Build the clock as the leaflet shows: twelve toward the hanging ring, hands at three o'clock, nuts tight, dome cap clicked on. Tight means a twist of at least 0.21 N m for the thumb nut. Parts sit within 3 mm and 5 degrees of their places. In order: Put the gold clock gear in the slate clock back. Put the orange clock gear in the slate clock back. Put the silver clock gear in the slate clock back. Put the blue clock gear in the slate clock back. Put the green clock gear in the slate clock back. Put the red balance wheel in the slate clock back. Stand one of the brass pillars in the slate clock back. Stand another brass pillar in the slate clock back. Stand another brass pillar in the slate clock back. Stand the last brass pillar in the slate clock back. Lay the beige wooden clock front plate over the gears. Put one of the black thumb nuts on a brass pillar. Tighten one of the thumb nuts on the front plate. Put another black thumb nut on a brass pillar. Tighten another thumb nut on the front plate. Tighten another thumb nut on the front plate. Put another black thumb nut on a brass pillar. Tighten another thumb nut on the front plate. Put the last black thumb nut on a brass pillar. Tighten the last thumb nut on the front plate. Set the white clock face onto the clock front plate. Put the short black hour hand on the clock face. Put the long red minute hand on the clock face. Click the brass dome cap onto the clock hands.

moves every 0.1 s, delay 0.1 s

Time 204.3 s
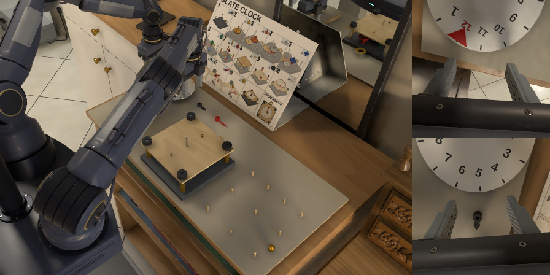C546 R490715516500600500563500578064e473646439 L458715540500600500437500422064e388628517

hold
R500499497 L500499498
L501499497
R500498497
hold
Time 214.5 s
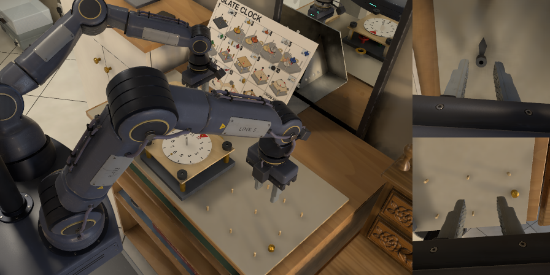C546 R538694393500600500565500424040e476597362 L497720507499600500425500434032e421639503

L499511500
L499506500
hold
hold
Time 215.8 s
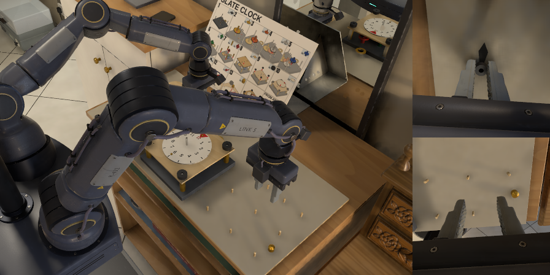C546 R538694394500600500565500424040e476597362 L497724507499600500425499434015e422642504

L499475498
L498464491
L496459482e493479494
L494464470e494480493
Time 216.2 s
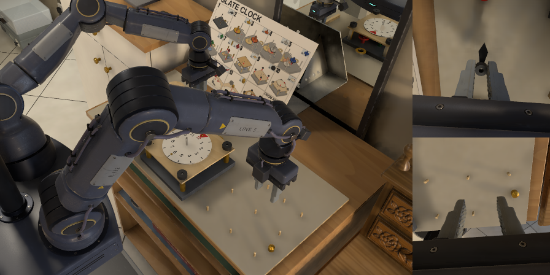C546 R538694394500600500565500424040e476597362 L496712504500600500425500434015e421636503

L493473459500501500500
L493481453
L493486450
L492488450
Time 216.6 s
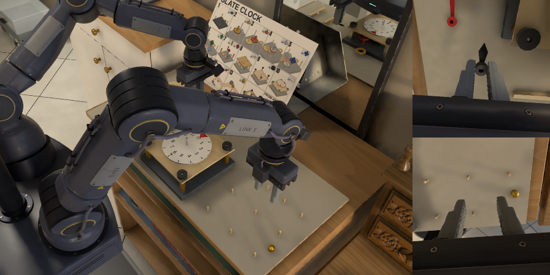C546 R538694393500600500565500424040e476598362 L494701486500600500424500435015e418627498

L492487449
L492487450
L492488451500501500500
L492488451
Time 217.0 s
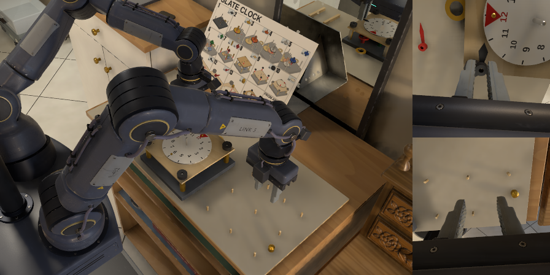C546 R538694393500600500565500424040e476598362 L491696464500600500424500435015e419620491

L493489454e507494484
L494495466
L495502478
L497507487
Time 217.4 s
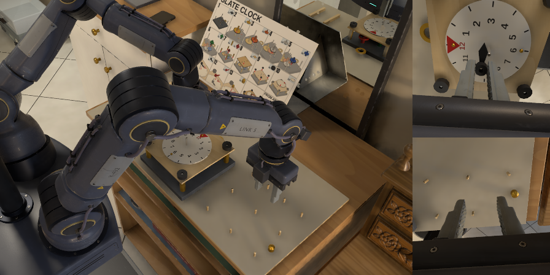C546 R538694393500600500565500424040e476597362 L488693446500600501424500435015e422616484

L498510495
L499507499
hold
hold
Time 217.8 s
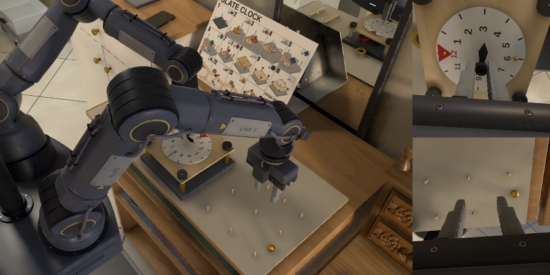C546 R538694394500600500565500424040e476597362 L488697444500600500424500435015e423617482

hold
L498500501
L498502501500499500500
L499503501
L499504500500499500500
L499504500
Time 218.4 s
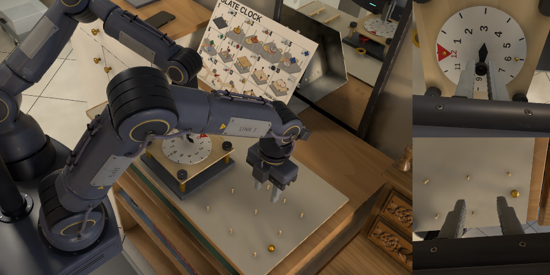C546 R538694393500600500565500424040e476597362 L488698444499600500424500435015e423617482

L498504500
L498503500
hold
hold
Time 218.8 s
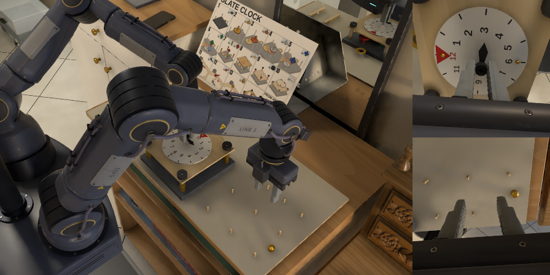C546 R538694393500600500565500424040e476597362 L488699444500600500425500434015e424618482

hold
L498507500
L498514500
L499514501
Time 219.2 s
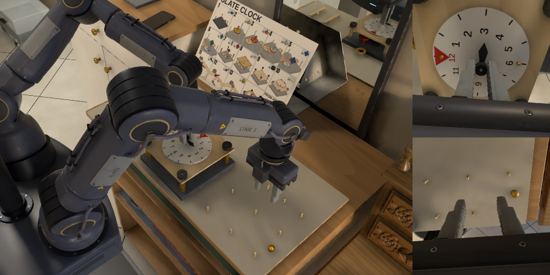C546 R538694393500600500565500424040e476597362 L488702444500600500425500434015e424618482

L499510501500500500514
L498505501500500500511
L498501500
hold
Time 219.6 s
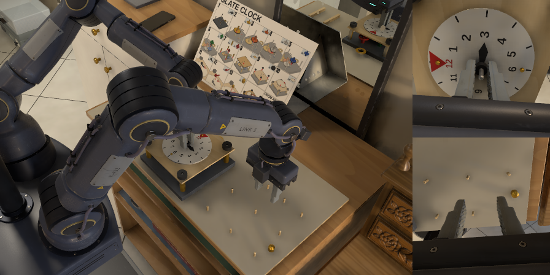C546 R538694393500600500565500424040e476597362 L488705444500600500425500434015e425620483

hold
hold
L499499500
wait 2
R496500511500505500492 L497489502500498499514
R493501523500511500500 L493481507500495499500
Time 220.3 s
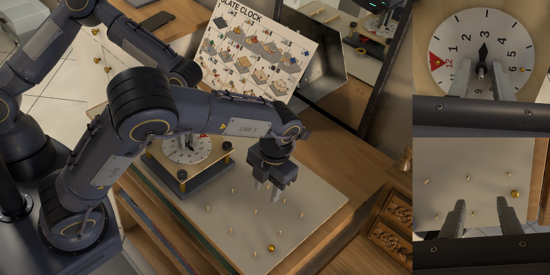C546 R538694394500600500564500423040e476597362 L488705444499600500425500434026e426620483

R489502535500516500500 L484484521500484500500
R487504542500520500500 L475492533500474500500e472485517
R486505548500523500500 L470494539500469500500e466484519
R485504549500524500500 L468494540500467500500
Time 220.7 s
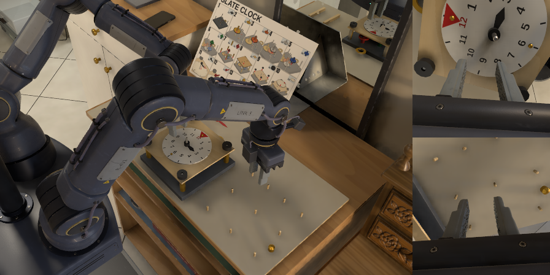C546 R534696410500600500542500409032e478598368 L480699455500600500447500415040e417614487

R485504549500523500500 L468495540500467500500
R486504549500523500500 L468495540500468500500
R486505549500524500500 L469495540500468500500
R486505548501524499500 L469495540499468500500
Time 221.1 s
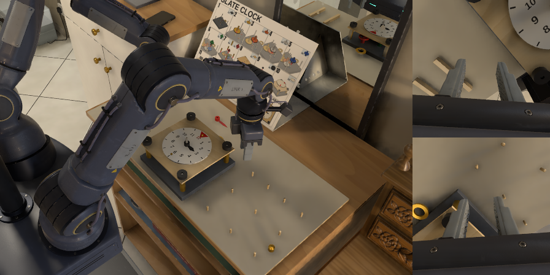C546 R528699432500600499507499400032e480600382 L467697472500600500494500400040e400606492

R485505549501524499500 L468495541499467500500
R486504548500523500500 L469495539500469501500
R486504549500523500500 L471495537500470501500
R486505549501523500500 L474496533500473500500
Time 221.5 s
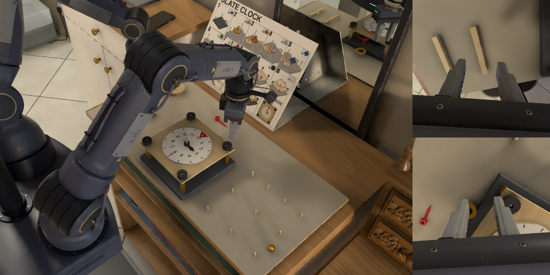C546 R522701454500600499471499404032e479605398 L453695490500600500542500409040e385600492

R486505549501524500500 L480496524501480500500
R487505548500524499500 L487497515501488500500
R486507549500525499500 L494498507500494500500
R487511545501524500500 L498500501
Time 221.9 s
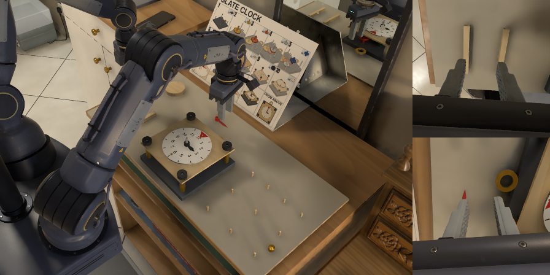C546 R515704476500600499439499421032e475612415 L446694500501600500565500424040e377598491

R490522535501518500500
R494530523501510500500 L500499499
R497527511501504500500
R499519503
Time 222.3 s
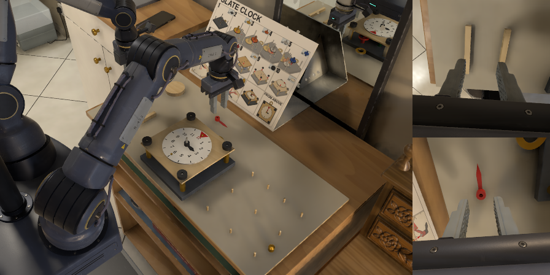C546 R512714490499600500422499437032e473624428 L446694500500600500565500424040e377598491

R499508499
hold
R500499499
hold
hold
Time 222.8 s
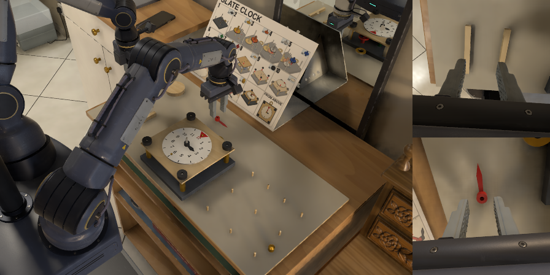C546 R512717490500600500422500437032e473627430 L446694500500600500565500424040e377598491

hold
R500499498
R500499497 L500500498
hold
hold
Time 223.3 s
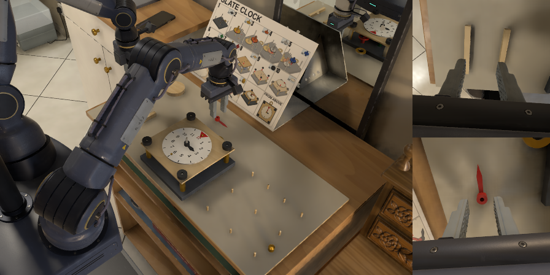C546 R512717490499600500422500437032e473626429 L446694500500600500565500424040e377598491

L500499499
hold
R499504499
R498511500500498499500
R498515500
R498514500500499500500
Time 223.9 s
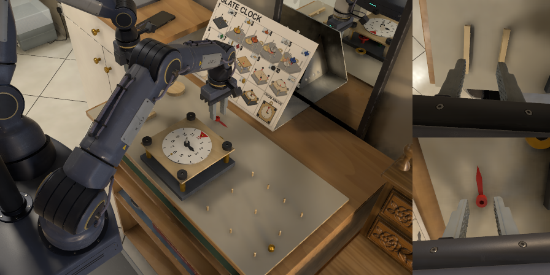C546 R511721490500600500423500436032e473627430 L446694500500600500565500424040e377598491

R499510499e505507501
hold
hold
hold
